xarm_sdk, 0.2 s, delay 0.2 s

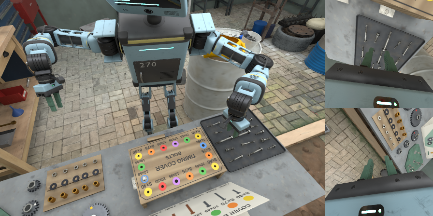R 344 -498 266, 43 0 -90, 89 -16 42, 33. L 512 324 164, 6 15 -99, -95 -29 -10, 32. Base. Camera 886 -35 838, -64 5 -77, 10 99 -2
right.set_servo_cartesian([343.9, -497.8, 266.5, 155.1, -4.2, 81.7])
right.set_gripper_position(254)
left.set_servo_cartesian([511.9, 323.9, 163.7, -174.1, 7.1, -72.1])
left.set_gripper_position(246)
base.move(0.0, 0.0, 0.0)

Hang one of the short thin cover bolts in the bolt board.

right.set_servo_cartesian([343.8, -497.8, 266.6, 155.1, -4.1, 81.6])
left.set_servo_cartesian([456.6, 390.3, 117.9, -176.6, 20.3, -77.4])
